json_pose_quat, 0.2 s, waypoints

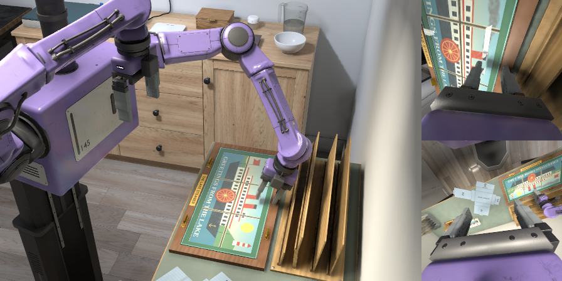R 291 -44 504, 0 0 -100, 0 100 0, 94. L 470 302 28, -31 -6 -95, 93 20 -32, 44. Base. Camera 837 -778 1068, -37 72 -59, 89 45 -1
{"right": {"position": [0.291, -0.044, 0.504], "rotation": [0.000, 0.000, -1.000, 0.000], "gripper": 0.094}, "left": {"position": [0.470, 0.302, 0.028], "rotation": [0.102, -0.621, -0.767, 0.124], "gripper": 0.044}, "base": [0.000, 0.000, 0.000]}

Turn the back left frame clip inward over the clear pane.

{"right": {"position": [0.290, -0.044, 0.504]}, "left": {"position": [0.468, 0.302, 0.036]}}
